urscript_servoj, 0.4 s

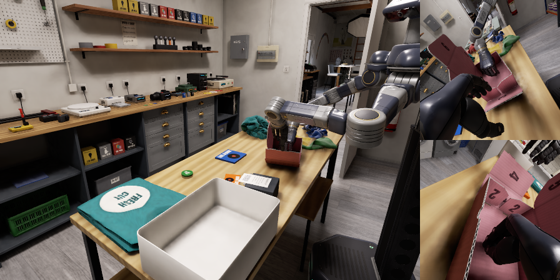R joints 49 62 -107 86 91 -44 -49, 444 -91 816, 1 1 -100, 21 98 1, 0, tips 13 43 123, 21 48 124, 4 49 124, -12 51 121, -28 53 109. L joints 56 72 -86 81 115 -76 -67, 460 174 965, -9 -15 -99, -4 99 -14, 70, tips 15 -6 124, 21 -91 125, 4 -90 125, -12 -90 122, -28 -91 108. Torso joints 615. Base. Camera 384 1221 1336, 36 -87 -33, -93 -38 -1
servoj([0.8589, 1.0856, -1.8667, 1.4967, 1.5827, -0.7633, -0.8538]) # right
rq_move(255) # right
set_thumb([0.013, 0.043, 0.123]) # right
set_index([0.021, 0.048, 0.124]) # right
set_middle([0.004, 0.049, 0.124]) # right
set_ring([-0.012, 0.051, 0.121]) # right
set_little([-0.028, 0.053, 0.109]) # right
servoj([0.9733, 1.2586, -1.5069, 1.4131, 2.0106, -1.3276, -1.1710]) # left
rq_move(70) # left
set_thumb([0.015, -0.006, 0.124]) # left
set_index([0.021, -0.091, 0.125]) # left
set_middle([0.004, -0.090, 0.125]) # left
set_ring([-0.012, -0.090, 0.122]) # left
set_little([-0.028, -0.091, 0.108]) # left
set_torso([0.615])
set_base([0.000, 0.000, 0.0000])

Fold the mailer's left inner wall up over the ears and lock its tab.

servoj([0.8546, 1.0707, -1.8791, 1.4690, 1.5748, -0.7584, -0.8738]) # right
rq_move(254) # right
set_thumb([0.016, 0.059, 0.116]) # right
set_index([0.020, 0.040, 0.121]) # right
set_middle([0.005, 0.045, 0.123]) # right
servoj([1.0874, 1.1989, -1.4820, 1.3738, 2.0484, -1.3732, -1.3434]) # left
rq_move(102) # left
set_thumb([0.015, -0.015, 0.124]) # left
set_index([0.021, -0.083, 0.126]) # left
set_middle([0.004, -0.084, 0.125]) # left
set_ring([-0.012, -0.086, 0.122]) # left
set_little([-0.027, -0.087, 0.109]) # left
set_base([0.000, 0.000, 0.0001])
